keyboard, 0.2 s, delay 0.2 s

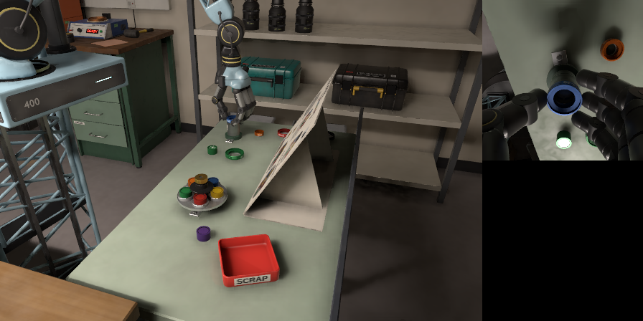R -32 474 1159, -1 100 0, 85 0 -53, 40, tips 0 -31 175, 30 25 177, 0 33 178, -30 24 177. Camera 553, 0 49 87, 100 1 0

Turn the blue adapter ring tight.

> d1 e21 x15
